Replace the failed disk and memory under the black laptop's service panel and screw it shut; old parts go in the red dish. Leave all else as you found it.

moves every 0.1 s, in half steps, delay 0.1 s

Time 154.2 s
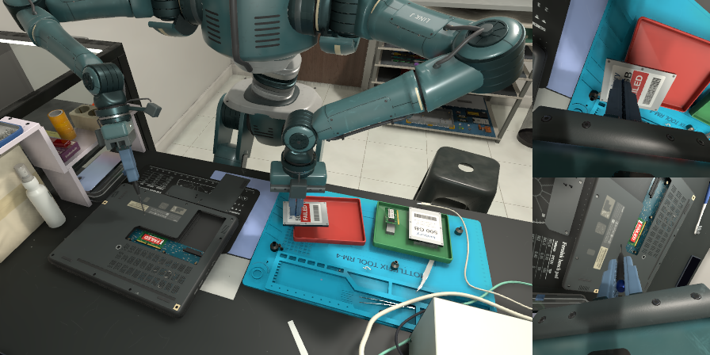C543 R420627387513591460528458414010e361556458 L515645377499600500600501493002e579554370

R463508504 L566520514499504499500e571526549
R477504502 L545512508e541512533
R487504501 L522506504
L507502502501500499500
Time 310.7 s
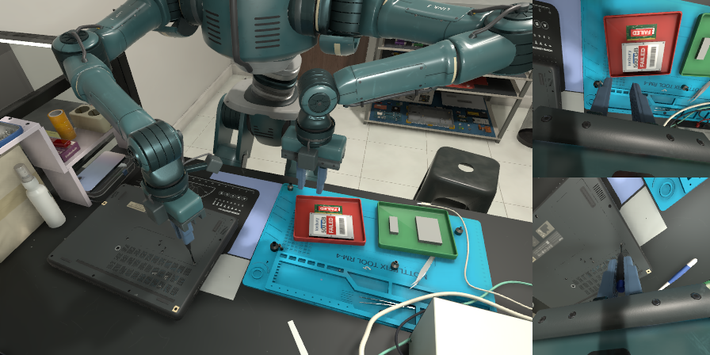C543 R458630348501600501566500425010e410565405 L520624374502600502593499462028e591552378

R501506501501622501500
R501506501501624501500
R500506500501624501500
R500506500501622501500
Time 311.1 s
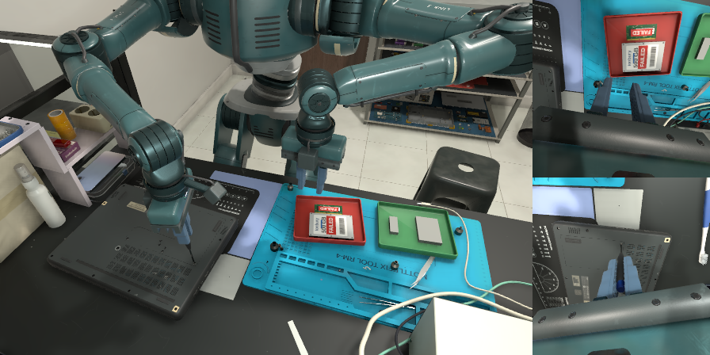C543 R458630348500600501473501404010e410565405 L520624374502600502593499462028e591552378

R500506500501622501500
R501506501500622500500
R501506501500622500500
R500506500501622501500
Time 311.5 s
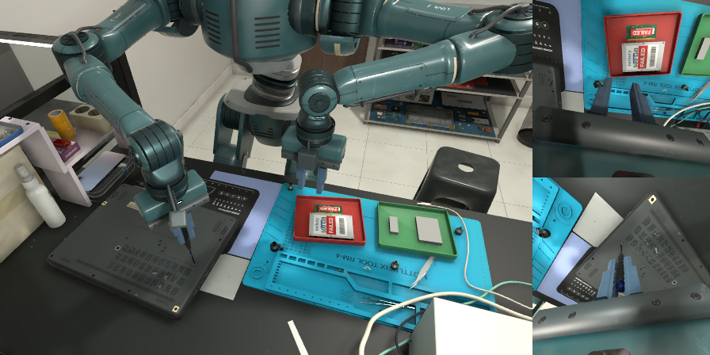C543 R458630348501600501413501450010e410565405 L520624374502600502593499462028e591552378

R500506500501622501500
R500506500501622501500
R500506500501622501500
R500506500501624501500
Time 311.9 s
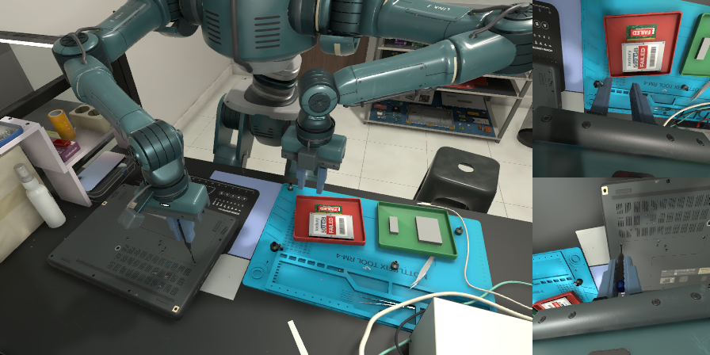C543 R458630348501600501411500545010e410566405 L520624374502600502593499462028e591552379

R500506500501622501500
R500506500501622501500
R500506500501622501500
R500506500501622501500
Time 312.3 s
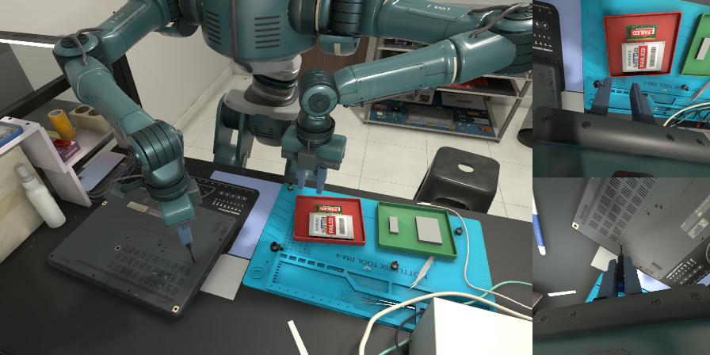C543 R458630348501600501468500595010e410566406 L520624374502600502593499462028e591552379

R500506500501622501500
R500504500501614501500
R500498500500574500500
R500492500500522500500
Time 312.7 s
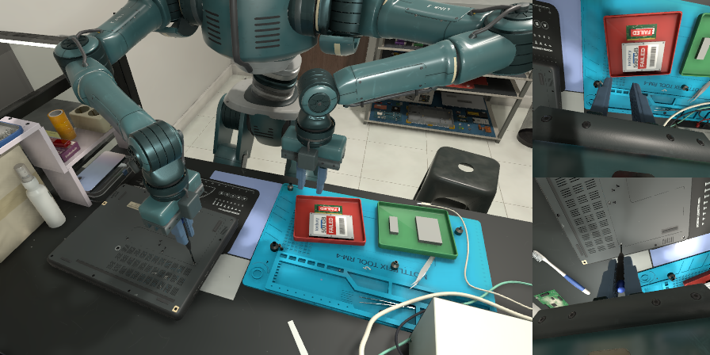C543 R458630348500600501548499588010e410567406 L520624374502600502593499462028e591552379

R500490500500458500500
R501494501500408500500
R500500500499384499500
R500500500499378499500
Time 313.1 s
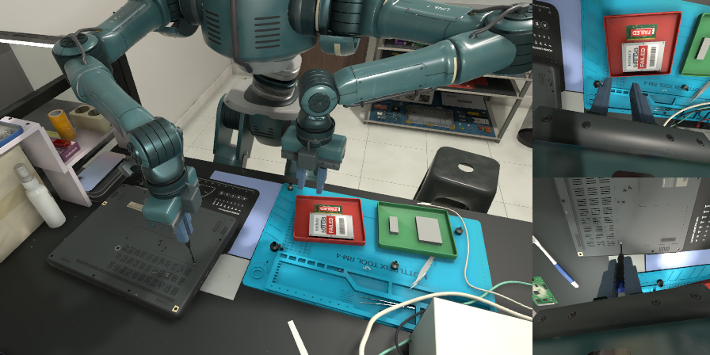C543 R458628348501600501499499600010e410566406 L520624374502600502593499462028e591552379

R500500500499380499500
R500500500499380499500
R500500500499380499500
R500500500499380499500
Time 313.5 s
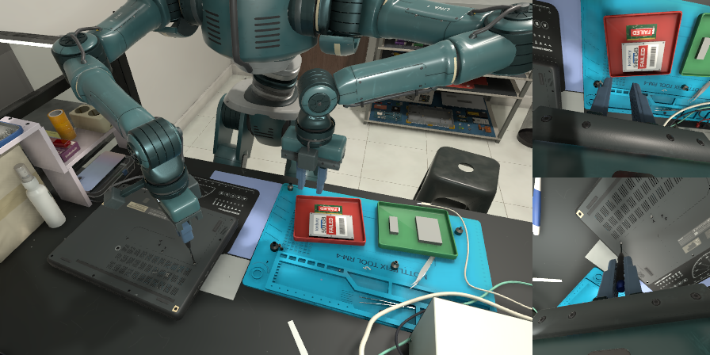C543 R458628348501600500430500571010e410566406 L520624374502600502593499462028e591552379

R500500500499378499500
R500500500499380499500
R500500500499380499500
R500500500499380499500
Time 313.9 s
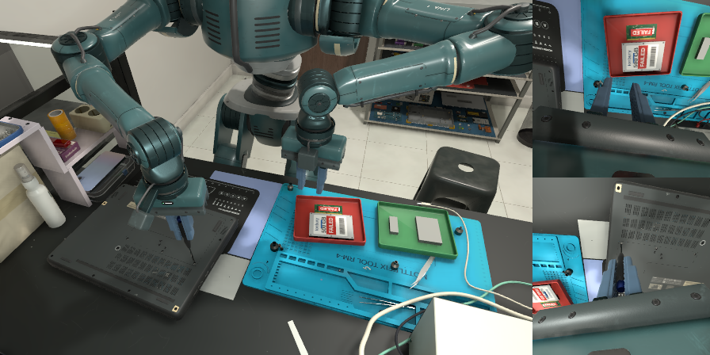C543 R458628348501600501400501491010e409565405 L520624374502600502593499462028e591552379

R500500500499378499500
R500500500499380499500
R500500500499380499500
R500500500499380499500
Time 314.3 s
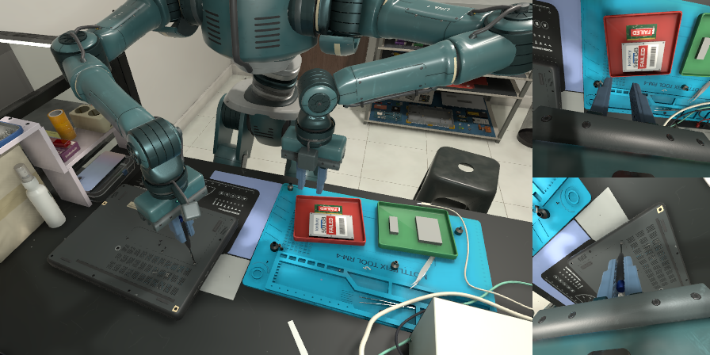C543 R458628348501600501454501411010e409565405 L520624374502600502593499462028e591552379

R500500500499380499500
R500500500499378499500
R500500500499380499500
R500500500500380500500
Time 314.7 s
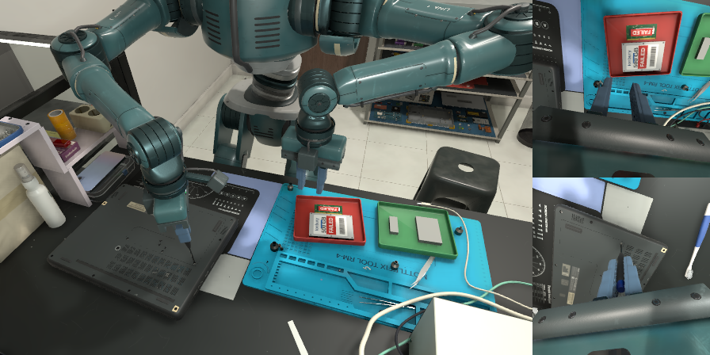C543 R458628348501600500540500408010e409565405 L520624374502600502593499462028e591552378

R500500500500380500500
R500500500499380499500
R500500500499380499500
R499500499499378499500
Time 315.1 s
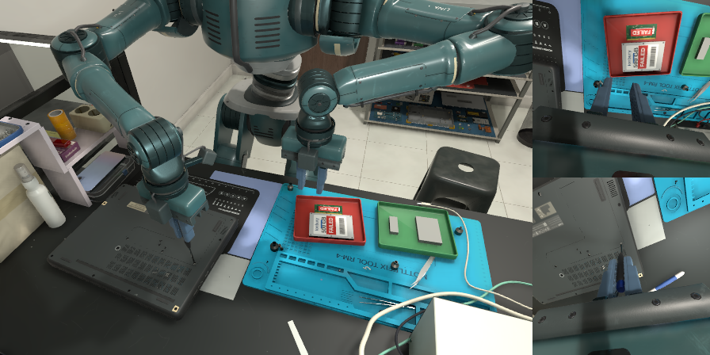C543 R458628348500600500596500472010e409564405 L520624374502600502593499462028e591552379

R500500500499378499500
R500500500499388499500
R500500500500430500500
R500500500500472500500
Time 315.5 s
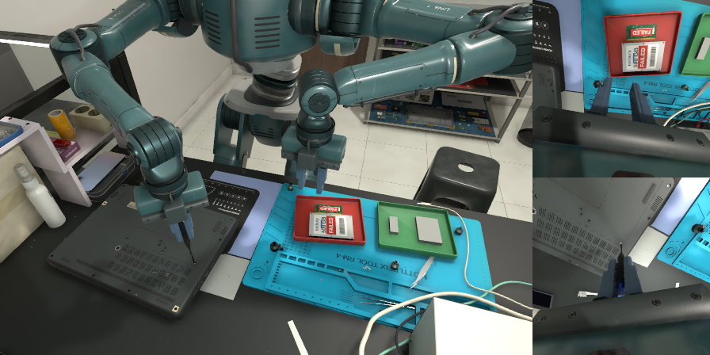C543 R458628348501600500591499542010e409564405 L520624374502600502593499462028e591552379

hold
hold
R500508500
R500516500500508500500
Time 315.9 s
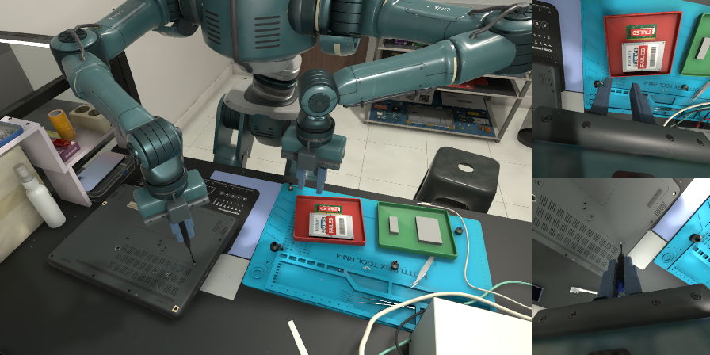C543 R458628348501600500588499547010e409564405 L520624374502600502593499462028e591552379

R500512500501550501500
R500506500501594501500
R500506500501616501500
R499506501501622501500
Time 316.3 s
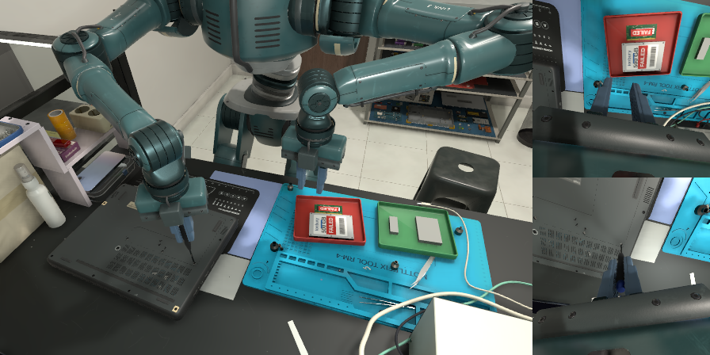C543 R458630348500600500600500504010e410565405 L520624374502600502593499462028e591552379

R499506501501622501500
R500506500501622501500
R500506500501622501500
R500506500501622501500
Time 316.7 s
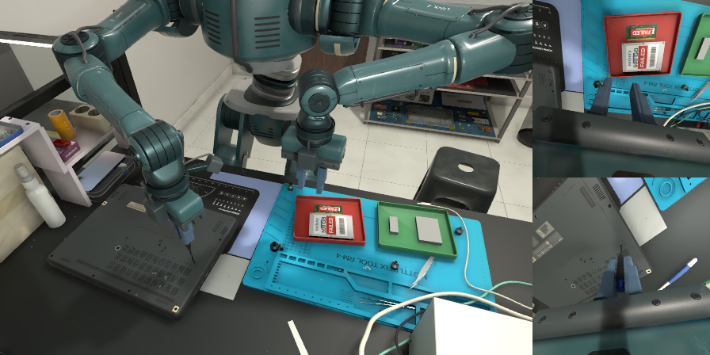C543 R458630348500600501566501425010e410565405 L520624374502600502593499462028e591552378

R500506500500622500500
R500506500500622500500
R500506500500622500500
R500506500501622501500
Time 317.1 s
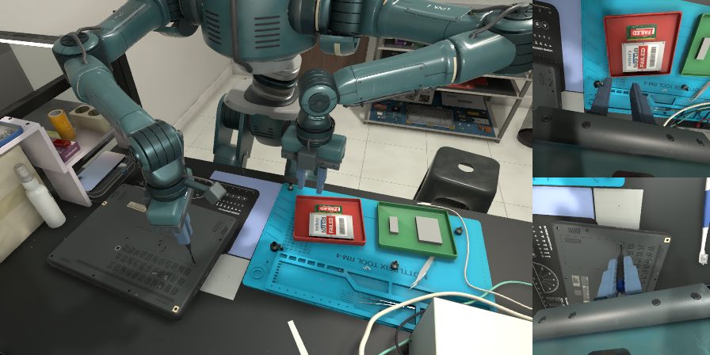C543 R458630348500600501473501404010e410566405 L520624374502600502593499462028e591552378

R500506500501622501500
R500506500501622501500
R500506500500622500500e497496500
R500506500500622500500
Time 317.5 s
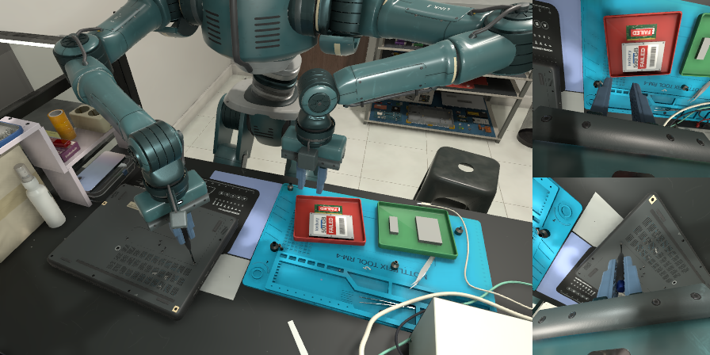C543 R458630348500600501414501450010e410566405 L520624374502600502593499462028e591552378

R500506500501622501500
R501506499501622501500
R500506500501622501500
R500506500501622501500
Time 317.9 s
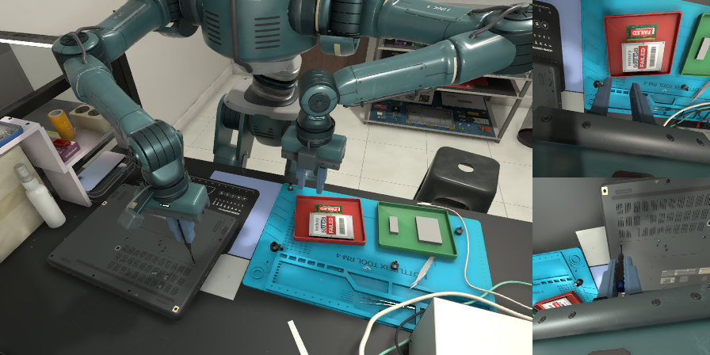C543 R458630348501600501411500546010e410566405 L520624374502600502593499462028e591552379

R500506500501622501500
R500506500501622501500
R500506500501624501500
R500506500501624501500
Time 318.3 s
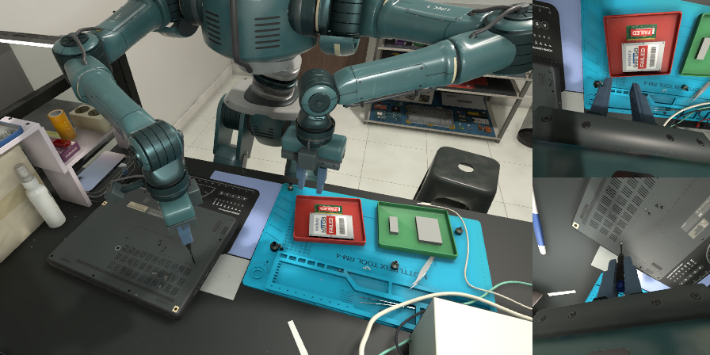C543 R458630348501600500479500598010e410566405 L520624374502600502593499462028e591552379

R500506500501622501500
R500504500501614501500
R499498501501574499500
R500492500501528499500
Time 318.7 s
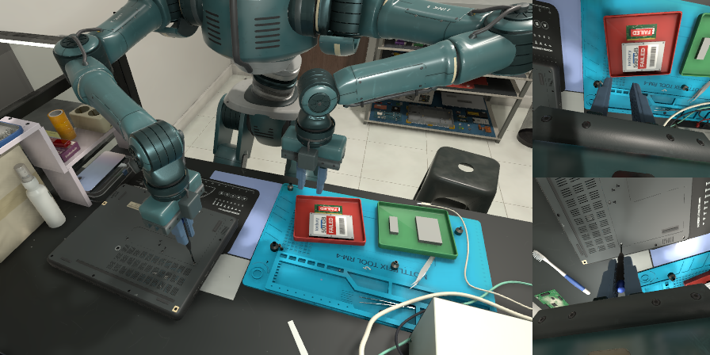C543 R458630348500600500548500588010e410566405 L520624374502600502593499462028e591552379

R500488500500506500500
R500488500
R500494500
hold
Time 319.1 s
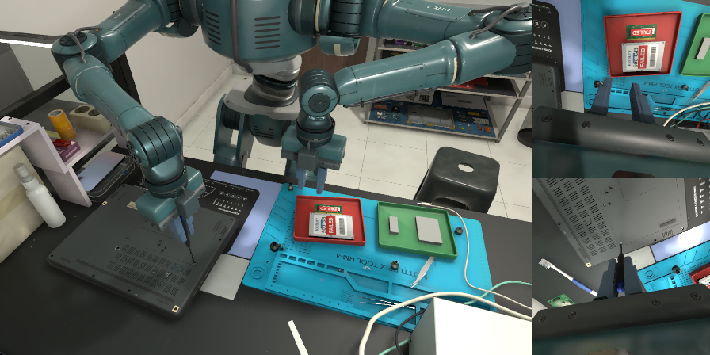C543 R458628348501600500553499585010e409566406 L520624374502600502593499462028e591552379

hold
R500492500
R500482500500496500500
R498472504500482494500
R495470510501464489500
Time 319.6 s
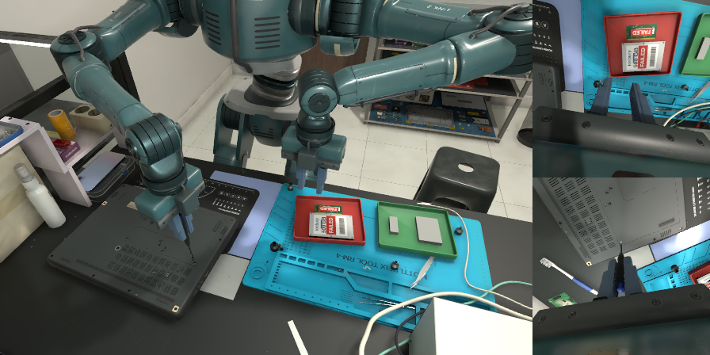C543 R458625348501600500550499586010e408564406 L520624374502600502593499462028e591552379

R491474516500440482500
R490480522497420476500 L497500500500502500500
R487486525492410473500 L486498499497506505500
R487488525487406471500 L469494495495514512500
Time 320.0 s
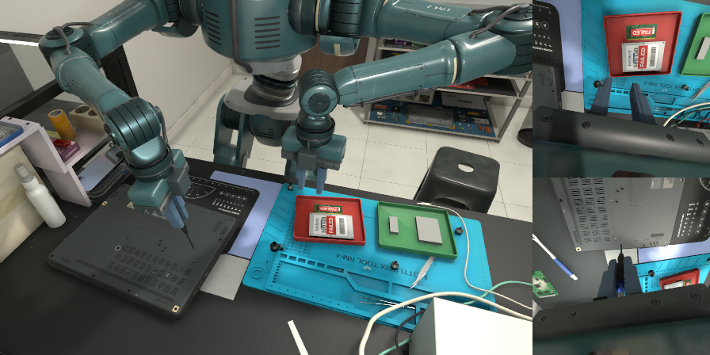C543 R456620351512599503513496599010e402564408 L519624374502600502592499462028e591552378

R487490525485406471500 L444490494492526524500
R489490526481408469500 L420486491488536535500e486498491
R489490526476408467500e466530531 L407482492482542540500
R490492525471410467500e468534531 L400480490478544541500
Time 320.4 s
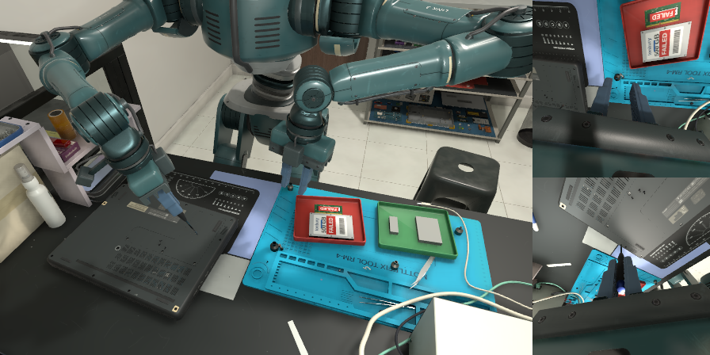C543 R453617357533594507441515580010e391570416 L506622373482598496581513443028e589552376

R490496525467414466500 L399480491475544541500
R490492525462416464500 L400478490471542542500
R490494525461420465500 L400476490467540541500
R493496522461428468500 L400476490462540539500
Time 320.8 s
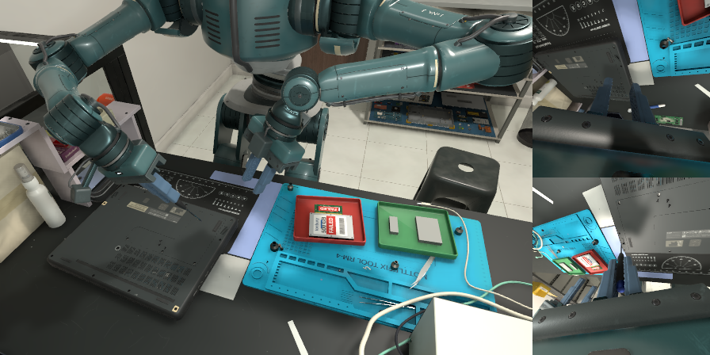C543 R451616362549587510416543532010e386575421 L487618371455589489557519420028e585554374

R495498518469446474500e492518512 L404476492461536537500e464522481
R497498511478464482500e494512511 L413478492464530535500
R498498504488482492500e498510507 L434484495472522525500
R499500501496494498500 L458490495481514517500
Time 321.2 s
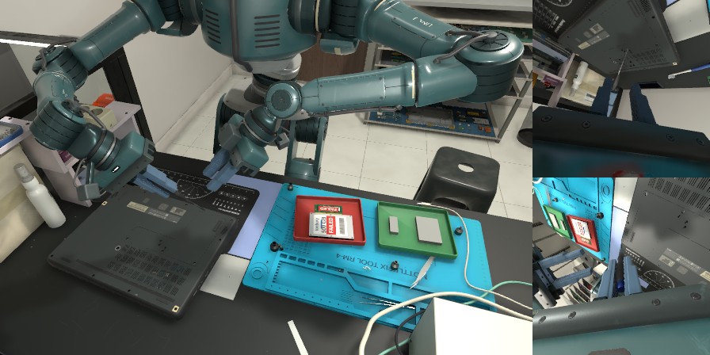C543 R450616366560579514423562483010e383580426 L464613369428567483527505404028e576561369

L479494497490506509500
hold
hold
hold
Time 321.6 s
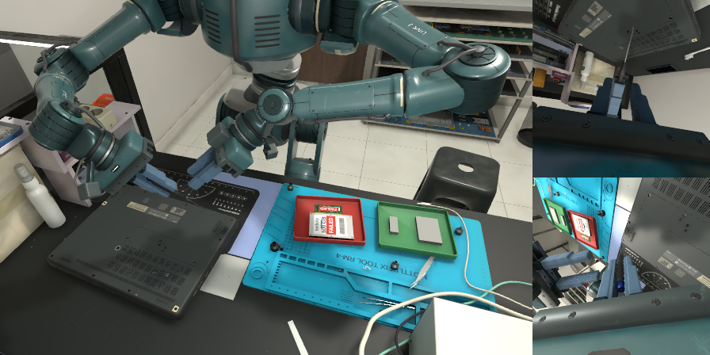C543 R450616366560579514423562482010e384580426 L460612368424562482523500403028e575562369

hold
L496506498
L488512495
L476520494
L471526494499500499500
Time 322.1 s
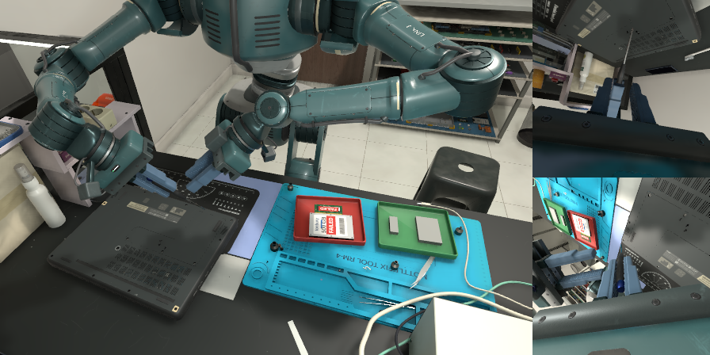C543 R450616366560579514423562482010e384580426 L459614368424562482523500403028e574563368

L471526491
L475522493
L480516496
L487510498
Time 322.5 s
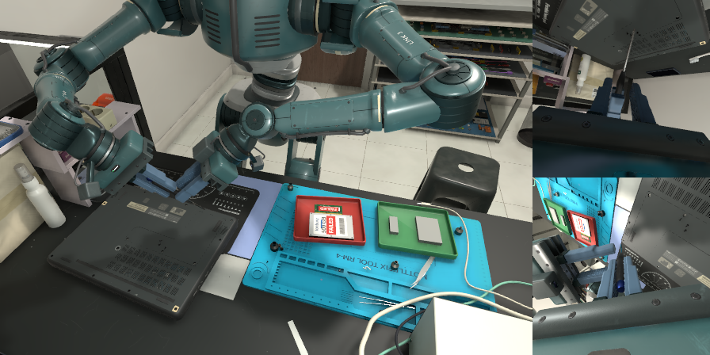C543 R450616366560579514423562482010e384580426 L452619366424562481523499403028e567568366

L495504497
hold
hold
L501500501501500499472
hold
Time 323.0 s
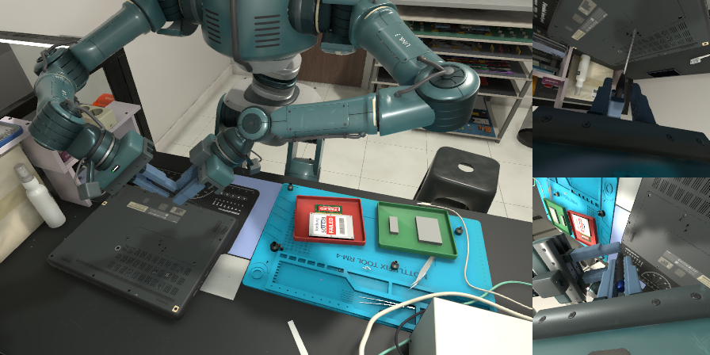C543 R450616366560579514423562482010e384580426 L452620366424562481523499403028e566568366

hold
hold
hold
hold
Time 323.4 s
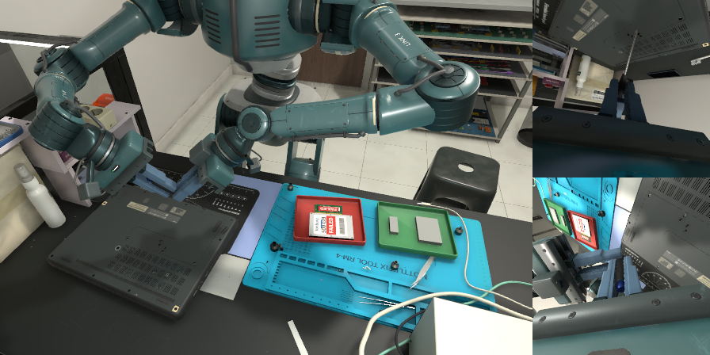C543 R450616366560579514423562482010e384580426 L452620366424563482523500403011e566568366

L499500499
hold
R501500501
hold
hold
R501500501500500500518
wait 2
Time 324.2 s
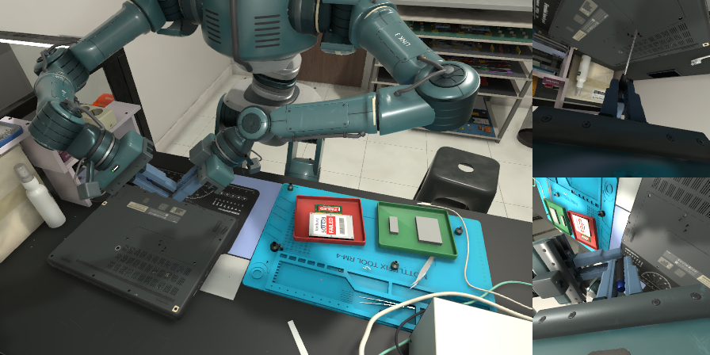C543 R450615366560579514423562482015e384580426 L452620366424563482523500403011e566568366

hold
R496496498
R492488497
R482474495
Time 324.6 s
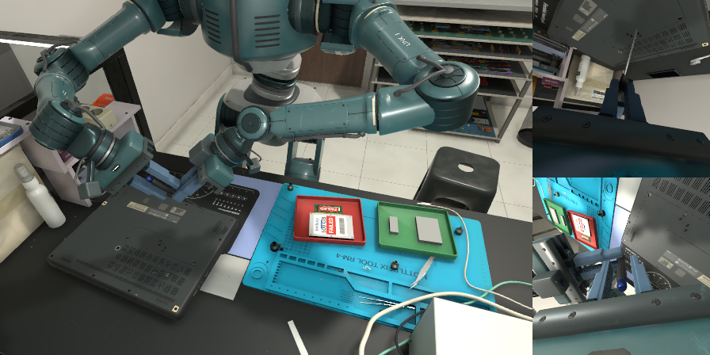C543 R450615366560579514423562482028e383580426 L452620366424563482523500403011e566568366

R469462493
R461452492
R458446492 L500502500
R457442490 L496506493510492496500
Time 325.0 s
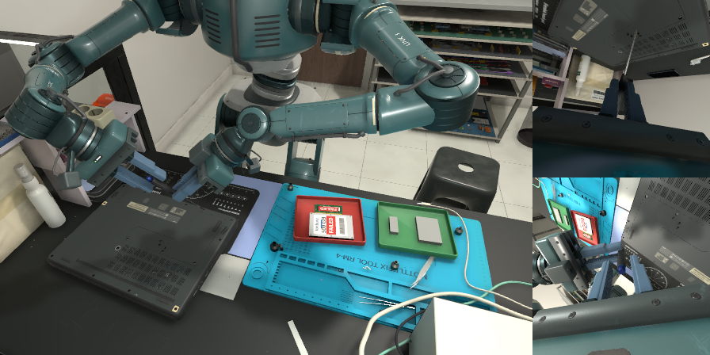C543 R443606364560579514423562482028e381574426 L452620366424563482523500403011e566568366

R454438487 L492516483523480487500
R451438487 L486526469539466478500
R452438489 L481536458551452470500
R459448491 L477540451557440465500
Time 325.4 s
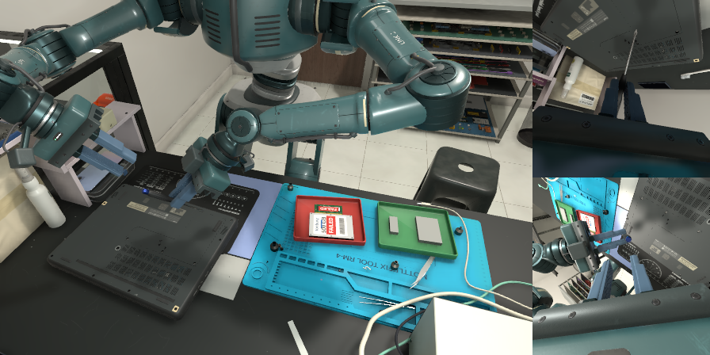C543 R434595362560579514423562482028e380569425 L450623363433572483537513408011e560566364

R472462493 L477542451555434462500
R485480498 L479542452548430460500
R494492500 L480540451542424457500
L480538454533426459500
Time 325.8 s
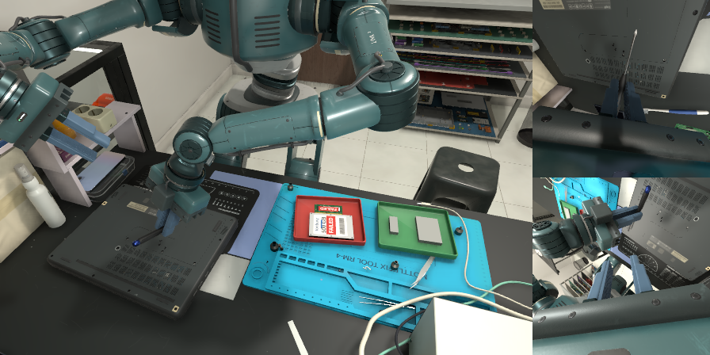C543 R428586361560579514423562482028e380564424 L445633351467594491584525452011e533565363

L484534458523436463500
L488536462516444467500
L490538471510454472500
L494540478504468480500
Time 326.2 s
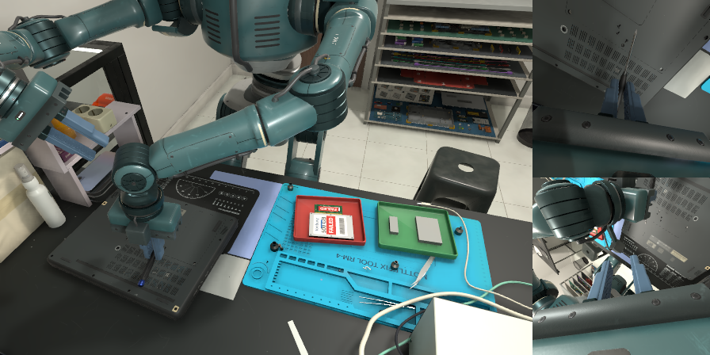C543 R428586361560579514423562482028e380564424 L442640344493600499600507494011e515568368

L498534486500484492500
L500524492
hold
L500504500500500500500
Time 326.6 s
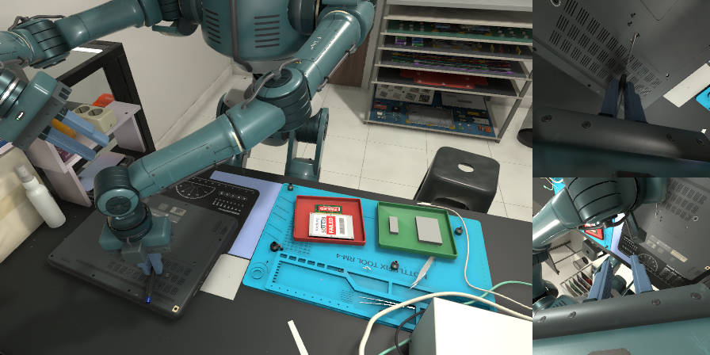C543 R428586361560579514423561482028e380564424 L441647341502600501600498509011e504573374

L500500500
hold
hold
L500504500
L500508500
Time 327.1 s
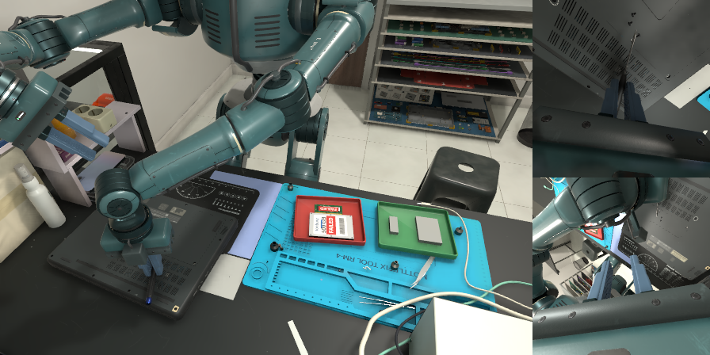C543 R428586361560579514423562482028e380564424 L441647341502600501600498509011e504573374

L499514499
L499518499501502499500
L500518500
L499514501
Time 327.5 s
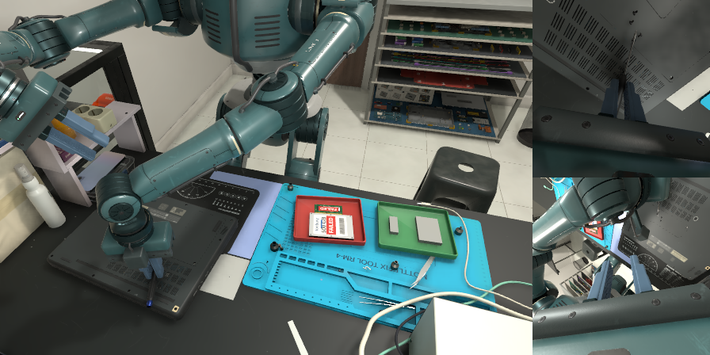C543 R428586361560579514423562482028e380564424 L441650341502600502600498508011e502575376

L499508499
L499504499
hold
hold
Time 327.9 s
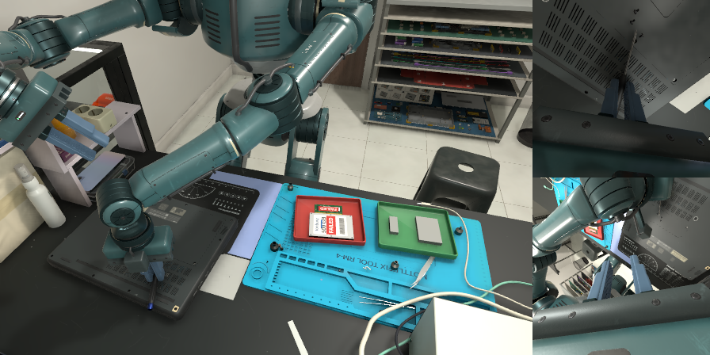C543 R428586361560579514423562482028e380564424 L441652341502600502600497508011e501576377

L500502500500500500515
hold
hold
hold
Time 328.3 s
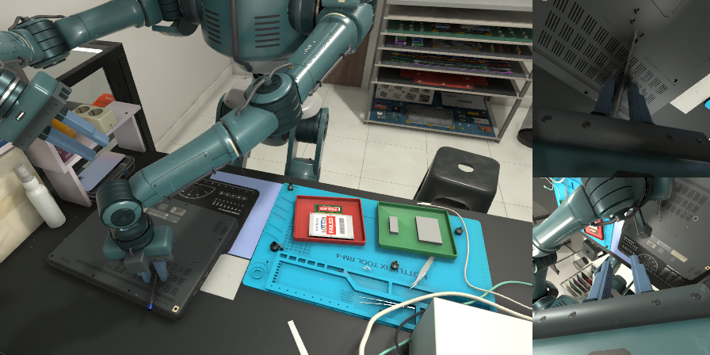C543 R428586361560579514423562482028e380564424 L441652341502600502600498508026e501576377

L500498500
L500488500
L501476501
L505462506
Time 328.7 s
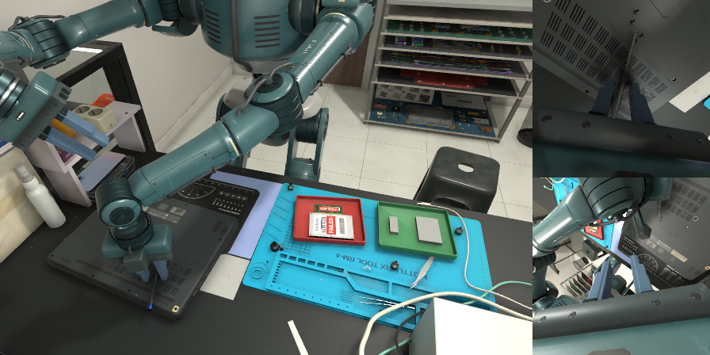C543 R427586361560579514423562482028e380564424 L441650341502600502600498508026e502574376

L511450512
L525448531
L540452550
L556456566
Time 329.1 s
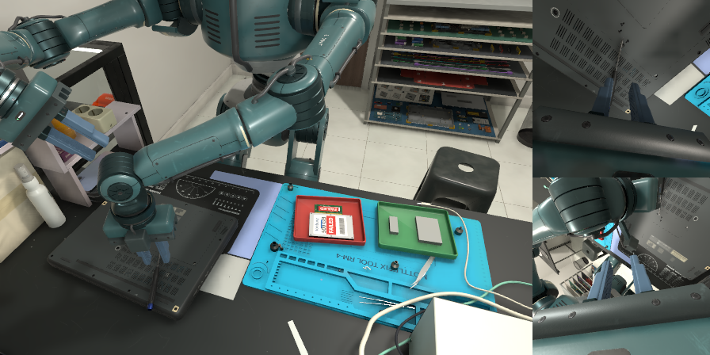C543 R427586361560579514423562482028e380564424 L444641346502600501600498508026e510569370

L565458579501500499534
L570462585e581462476
L572462586e573462483
L570462585
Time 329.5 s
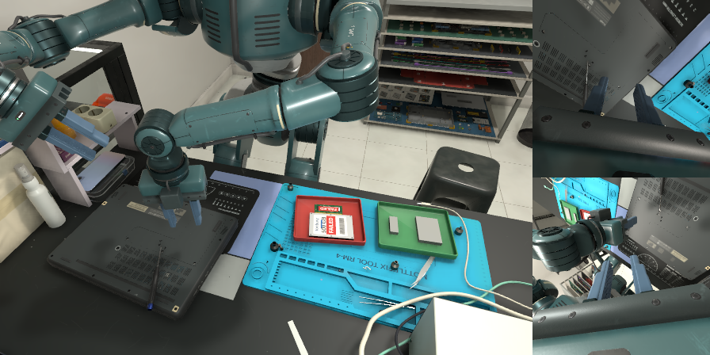C543 R427586361560579514423562482028e380564424 L458632362502600501600498508044e528561363

L567464585503500500500
L567460585
L570460585
L568462582
